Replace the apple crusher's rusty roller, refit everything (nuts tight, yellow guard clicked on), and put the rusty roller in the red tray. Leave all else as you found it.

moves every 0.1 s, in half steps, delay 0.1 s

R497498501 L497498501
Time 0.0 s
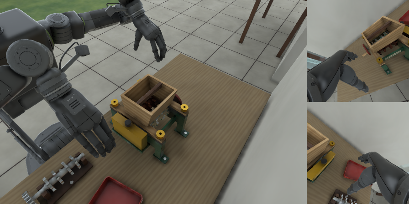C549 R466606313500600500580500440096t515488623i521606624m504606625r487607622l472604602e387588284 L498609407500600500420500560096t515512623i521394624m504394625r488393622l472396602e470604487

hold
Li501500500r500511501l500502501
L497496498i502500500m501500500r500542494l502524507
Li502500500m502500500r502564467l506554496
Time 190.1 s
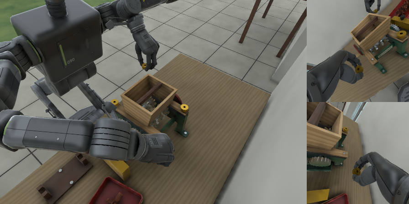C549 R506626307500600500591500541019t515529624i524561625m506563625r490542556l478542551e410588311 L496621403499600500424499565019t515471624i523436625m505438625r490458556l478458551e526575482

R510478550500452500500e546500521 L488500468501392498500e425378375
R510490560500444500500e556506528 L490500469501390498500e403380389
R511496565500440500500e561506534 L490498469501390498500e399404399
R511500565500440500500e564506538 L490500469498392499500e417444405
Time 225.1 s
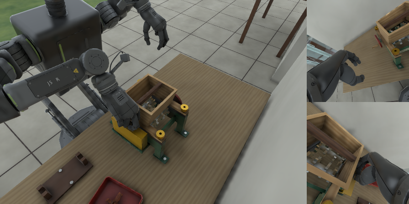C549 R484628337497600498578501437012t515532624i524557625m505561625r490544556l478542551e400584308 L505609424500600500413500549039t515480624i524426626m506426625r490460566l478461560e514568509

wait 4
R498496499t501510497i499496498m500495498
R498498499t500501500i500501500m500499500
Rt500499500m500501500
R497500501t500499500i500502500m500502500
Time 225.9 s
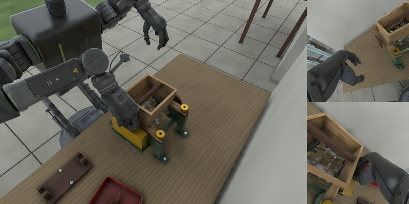C549 R484627337498600498578500437016t515529625i524558625m505562625r490544556l478542551e400583308 L505609424501600500413501549039t515480624i524426626m506426625r490460566l478461560e514568510

Rt500499500i500502500m500503500
R497496501t500498500i500503500m500503500
R497476501t500492499i500512500m500508500r500498503l500499503
R497454501500498500500t500491500i500512500m500508500r500499503
R488444499500494500500t500495500m501506500r500498506l501498506
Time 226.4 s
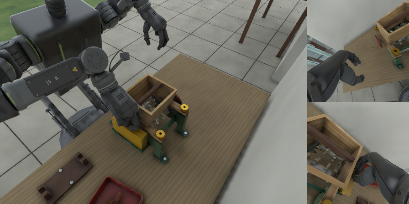C549 R484624337498600498578500437031t515523624i524568625m506570625r490542558l478541553e400582309 L505609424500600500413500549039t515480624i524426626m506426625r490460566l478461560e514568509

R474446495500486500500r500499503l501499503
R441458487503464499500i499501500l500500503
R410468480504444498500r500500502l500500502e369518477
R386476476504430498500e344538482
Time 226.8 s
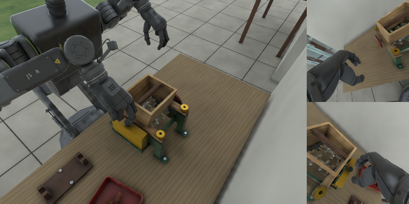C549 R477616336498600498587501450036t515521624i524572625m506572625r490541562l478540557e393581308 L506609425500600500413500549039t515480624i524426626m506426625r490460566l478461560e514568510

R382476479504426498500e349544495
R400480481504436498500r500500502l501500501e374542505
R423484485504450498500
R457492493503470499500l500500501
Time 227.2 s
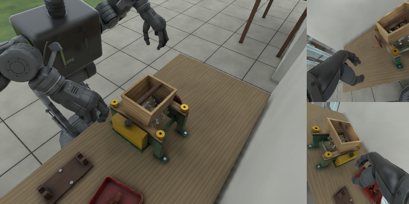C549 R457612331501600500600499493036t515521624i523572625m506572625r490541564l479540558e365588306 L505609424501600500413501549039t515480624i524426626m506426625r490460566l478461560e514569509

R482496498r500499501l500499501
hold
Rr500499501
L499498502
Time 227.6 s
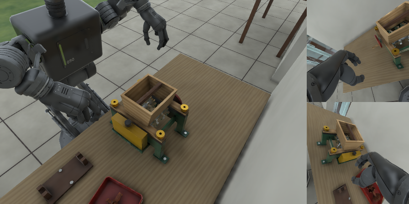C549 R453611331500600501600500502036t515521624i523572625m506572625r490540566l479539560e359590307 L505609424501600500413501549039t515480624i524426626m506426625r490460566l478461560e514569509

hold
hold
hold
hold
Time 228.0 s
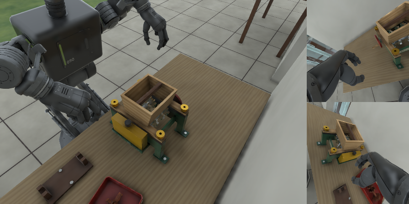C549 R453611331500600501600500502036t515521624i523572625m506572625r490540566l479539560e359590307 L505609424501600500413501549039t515480624i524426626m506426625r490460566l478461560e514569509

hold
hold
hold
hold
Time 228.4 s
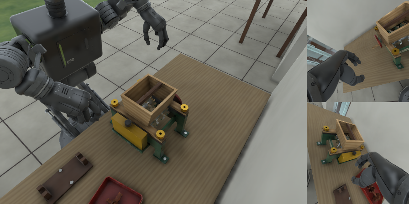C549 R453611331500600501600500502036t515521624i523572625m506572625r490540566l479539560e359590307 L505609424501600500413501549039t515480624i524426626m506426625r490460566l478461560e514569509

done
